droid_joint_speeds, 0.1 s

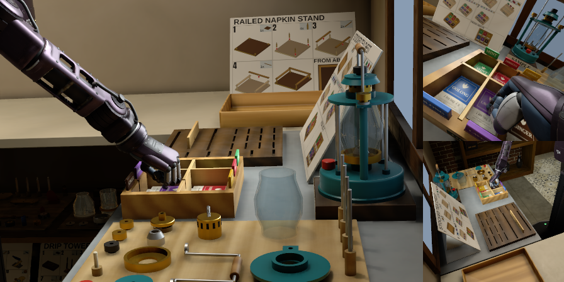R joints 61 75 -108 100 20 -16 93, 420 -320 847, 0 30 -95, 99 -13 -5, 0, tips 18 37 68, 15 38 104, 5 37 62, -9 34 56, -19 32 50. Torso joints 754. Base. Camera 504 -1656 1263, 1 97 -24, 100 -2 -6

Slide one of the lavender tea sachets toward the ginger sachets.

[0.01, 0.04, -0.02, -0.01, 0.02, 0.05, -0.03, 1.00, 0.000, 0.000, 0.000, 0.000, 0.000, 0.000, 0.000, 0.000, 0.000, 0.000, 0.000, 0.000, 0.000, 0.000, 0.000, 0.000, 0.000, 0.000, 0.00]
